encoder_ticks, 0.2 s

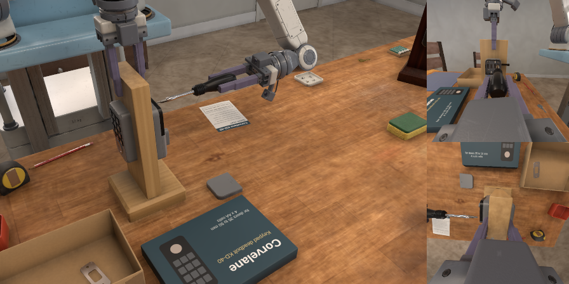R joints -25 31 87 0 63 25, 709 12 285, 0 0 -100, 0 -100 0, 35. L joints 35 68 81 59 107 -147, 690 224 224, 0 -100 0, -99 0 12, 33. Torso joints 726. Camera 1365 -194 649, -69 41 -60, 52 86 -1
1768,2397,3036,2049,2760,2328,35,2441,2821,2973,2724,3260,377,33,726

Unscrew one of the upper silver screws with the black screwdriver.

1768,2402,3042,2049,2750,2328,25,2438,2819,2978,2728,3260,191,23,726
